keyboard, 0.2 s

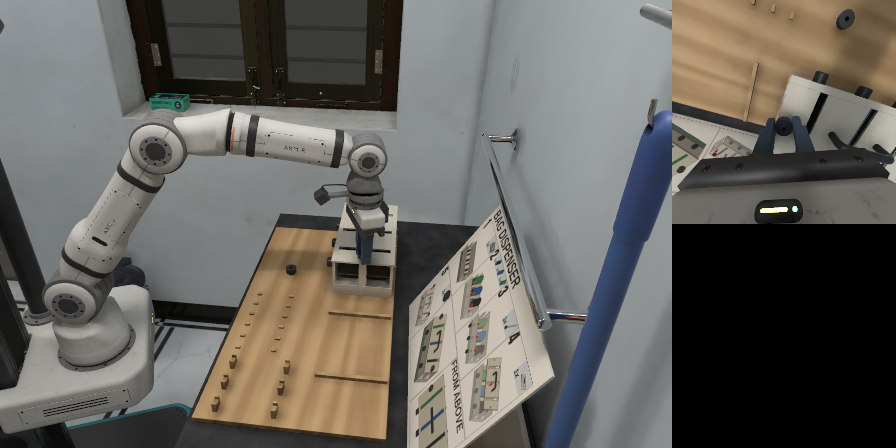R 57 605 889, 0 100 0, -26 0 97, 24. Base. Camera 1551, 0 51 86, 100 0 0

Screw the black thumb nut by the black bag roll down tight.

> z11
